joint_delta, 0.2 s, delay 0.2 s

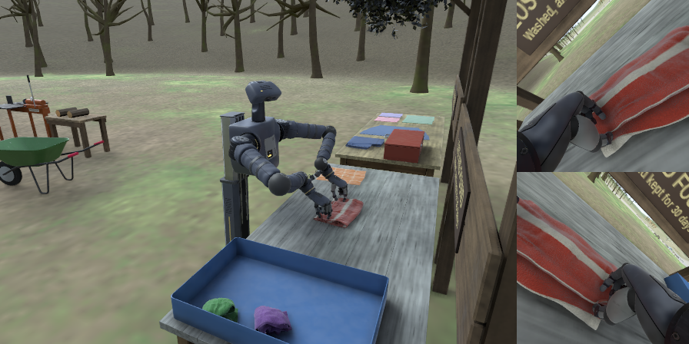R joints 76 33 -109 125 22 -87 107, 450 -81 824, 11 -1 -99, 99 -5 11, 15, tips 15 25 124, 15 68 126, 6 44 75, -10 40 66, -21 39 60. L joints 78 49 -111 127 19 -71 96, 466 152 824, 10 0 -99, -99 5 -10, 15, tips 15 -26 125, 15 -68 126, 6 -43 74, -10 -41 66, -21 -39 60. Torso joints 667. Base. Camera 884 -1568 1616, -44 83 -34, 88 47 -2

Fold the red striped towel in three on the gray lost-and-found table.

R499499500497494501500493t500504500i500494500m500500500r500500500l500500500 L498504501499493506502490t500494500i500507500m500500499l501500499 B500500500
